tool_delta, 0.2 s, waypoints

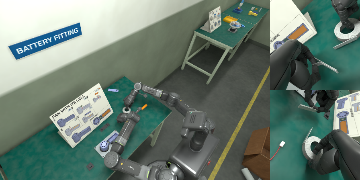R 33 1157 819, -5 100 -4, -68 -6 -73, 4, tips 14 34 124, 15 61 126, 6 45 63, -10 43 56, -22 42 51. L -12 1139 666, 0 100 0, 80 0 -60, 0, tips 18 -39 106, 19 -51 108, 7 -45 63, -10 -43 56, -22 -42 51. Base. Camera 1177, 6 74 67, 100 -8 0

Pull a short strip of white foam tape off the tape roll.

R500500500500500500496t500503499i500497499m500500500r500500500l500500500 L501500515t501495497i501507496m500500500r500500500l500500500 B500500500
